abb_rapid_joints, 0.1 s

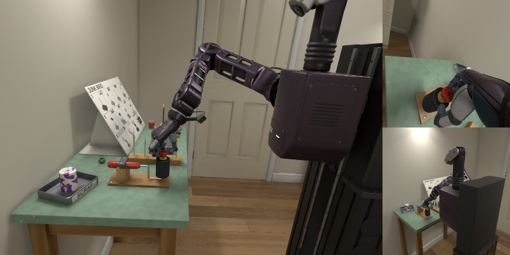R joints 114 37 -130 127 52 -39 70, 437 -42 93, -1 -2 -100, 76 65 -2, 22, tips 14 15 91, 13 63 92, 5 36 62, -8 34 55, -18 33 50. Torso joints 604. Base. Camera 338 602 400, 3 -95 -30, -100 -5 7
MoveAbsJ [114.3,36.6,-129.6,126.7,51.8,-38.6,69.8], vmax, fine, tool0;
g_MoveTo 22.3;
Set_thumb [13.9,15.1,90.8];
Set_index [13.4,63.5,91.7];
Set_middle [5.2,36.4,62.5];
Set_ring [-8.1,33.9,55.4];
Set_little [-17.9,32.7,49.9];
Set_torso [604.2];
Set_base [0.0,0.0,0.0];

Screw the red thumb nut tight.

MoveAbsJ [121.4,32.8,-141.0,120.9,68.0,-16.2,41.8], vmax, fine, tool0;
g_MoveTo 22.6;
Set_thumb [14.0,15.0,90.9];
Set_index [13.6,64.1,91.8];
Set_middle [5.2,36.4,62.6];
Set_ring [-8.1,33.7,55.4];
Set_little [-17.7,32.8,49.8];
